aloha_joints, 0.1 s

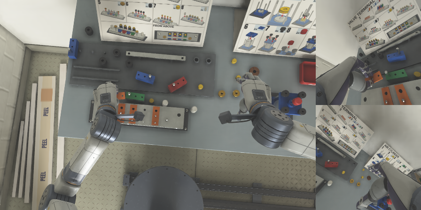R joints 93 52 -88 127 58 -83 77, 498 -162 264, 0 0 -100, 100 1 0, 96, tips 15 -12 123, 21 106 124, 4 106 125, -13 107 122, -28 104 102. L joints 7 29 -17 126 2 -85 43, 502 247 100, 15 2 -99, -96 -25 -15, 10, tips 14 -33 125, 24 -55 126, 6 -60 126, -10 -42 57, -22 -41 52. Torso joints 735. Camera 325 86 1078, 16 0 -99, 9 -100 1
[0.115, 0.508, -0.303, 2.190, 0.040, -1.482, 0.742, 0.10, 0.014, -0.033, 0.125, 0.024, -0.055, 0.126, 0.006, -0.060, 0.126, -0.010, -0.042, 0.057, -0.022, -0.041, 0.052, 1.618, 0.912, -1.540, 2.225, 1.012, -1.445, 1.339, 1.00, 0.015, -0.012, 0.123, 0.021, 0.106, 0.124, 0.004, 0.106, 0.125, -0.013, 0.107, 0.122, -0.028, 0.104, 0.102, 0.735]

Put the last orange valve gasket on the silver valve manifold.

[0.135, 0.623, -0.329, 2.210, 0.295, -1.376, 0.529, 0.00, 0.016, -0.041, 0.123, 0.023, -0.052, 0.124, 0.007, -0.056, 0.125, -0.010, -0.041, 0.058, -0.021, -0.041, 0.052, 1.620, 0.912, -1.539, 2.225, 1.014, -1.446, 1.338, 1.00, 0.015, -0.012, 0.123, 0.021, 0.106, 0.124, 0.004, 0.106, 0.125, -0.013, 0.107, 0.122, -0.028, 0.104, 0.102, 0.734]
